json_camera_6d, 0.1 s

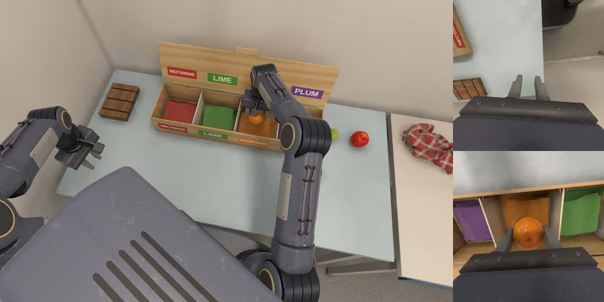R 115 -136 1045, 0 43 90, -98 -18 8, 59. L -404 31 829, 1 43 90, -39 83 -39, 26. Base. Camera 1003, 0 -43 -90
{"right": {"position": [0.115, -0.136, 1.045], "rotation": [-0.198, 0.885, -0.422, -0.980, -0.180, 0.082], "gripper": 0.059}, "left": {"position": [-0.404, 0.031, 0.829], "rotation": [0.920, 0.350, -0.175, -0.391, 0.832, -0.394], "gripper": 0.026}, "base": [0.000, 0.000, 0.000]}

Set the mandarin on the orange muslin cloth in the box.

{"right": {"position": [0.117, -0.130, 1.068], "rotation": [-0.198, 0.886, -0.419, -0.980, -0.180, 0.083], "gripper": 0.057}, "left": {"position": [-0.404, 0.031, 0.829], "rotation": [0.920, 0.349, -0.175, -0.391, 0.832, -0.395], "gripper": 0.026}, "base": [0.000, 0.000, 0.000]}
